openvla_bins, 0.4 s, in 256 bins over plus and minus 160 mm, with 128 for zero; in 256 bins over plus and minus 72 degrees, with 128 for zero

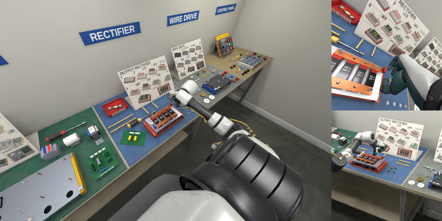R 53 -49 817, -1 65 76, -50 -66 56, 15, tips 17 25 106, 17 68 107, 6 44 74, -10 40 66, -21 39 59. Base. Head -40 48. Camera 699, 0 -67 -74

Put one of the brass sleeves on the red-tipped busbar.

156 89 155 128 134 135 37 128 129 128 129 125 128 128 128 127 128 128 127 128 128 128 128 128 128 128 128
